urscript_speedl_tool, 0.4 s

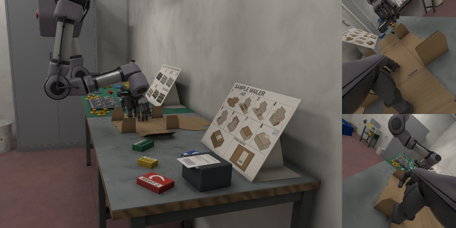R -197 328 1386, -9 97 23, -36 -25 90, 25, tips 15 19 109, 23 75 110, 5 44 75, -11 40 66, -27 38 60. L -173 404 1649, 2 100 -2, -37 2 93, 96, tips 16 8 122, 26 -106 124, 5 -106 125, -16 -107 122, -39 -101 104. Base. Camera 420, 1 23 97, 100 -3 0

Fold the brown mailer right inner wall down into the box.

speedl(in_tool([0.008, -0.019, 0.081, 0.06, 0.00, 0.00]), a=5) # right
rq_move(208) # right
set_thumb([0.002, 0.006, -0.002]) # right
set_index([0.000, -0.014, -0.003]) # right
set_middle([0.000, 0.000, -0.003]) # right
set_ring([0.000, 0.000, -0.003]) # right
set_little([0.000, 0.000, -0.003]) # right
speedl(in_tool([0.000, 0.000, 0.000, 0.00, 0.00, 0.00]), a=5) # left
rq_move(0) # left
set_thumb([0.000, 0.000, 0.000]) # left
set_index([0.000, 0.000, 0.000]) # left
set_middle([0.000, 0.000, 0.000]) # left
set_ring([0.000, 0.000, 0.000]) # left
set_little([0.000, 0.000, 0.000]) # left
set_base([0.000, 0.000, 0.000])
